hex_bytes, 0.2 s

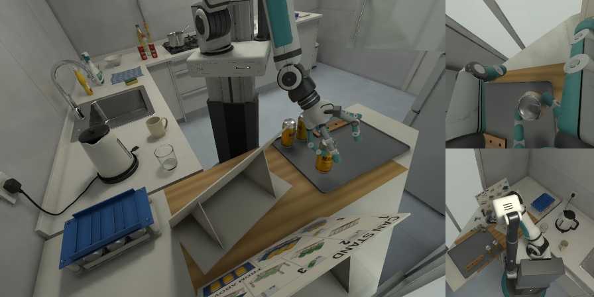R 302 445 466, 55 73 -41, -58 68 45, 86, tips 0 -50 147, 113 -37 129, 32 41 147, -32 41 147, -110 -36 132. Camera 637, -9 67 74, 99 13 0

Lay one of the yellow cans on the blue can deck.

80B7A77A38008008008D08008008008008008007F17FA7FA80E7FC7FD7F97FB7F2
